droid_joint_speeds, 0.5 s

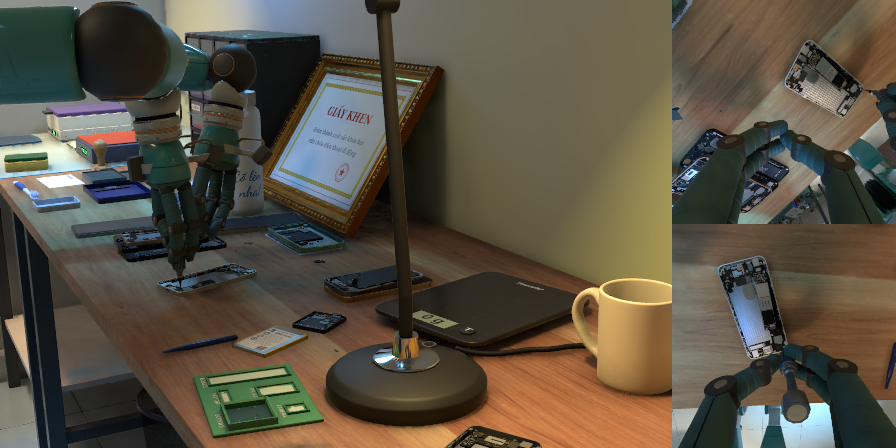R joints 108 53 -80 105 84 -85 161, 502 -106 61, 7 -7 -99, 8 -99 8, 4, tips 0 -11 145, 12 8 146, -12 12 145. L joints 108 27 -70 46 -81 95 -95, 581 20 57, -28 -12 -95, -70 -65 29, 0, tips 0 4 145, 12 -4 146, -12 -5 146. Torso joints 383. Base. Camera 172 -1256 391, 43 87 -25, 90 -45 -2

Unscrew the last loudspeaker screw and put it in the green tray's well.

[0.00, 0.01, 0.00, 0.01, 0.00, 0.00, -0.03, 1.00, 0.000, 0.013, -0.010, 0.000, -0.010, -0.006, 0.000, -0.010, -0.006, 0.00, 0.00, 0.00, 0.00, 0.00, 0.00, 0.00, 1.00, 0.000, 0.000, 0.000, 0.000, 0.000, 0.000, 0.000, 0.000, 0.000, 0.000, 0.000, 0.000, 0.000]
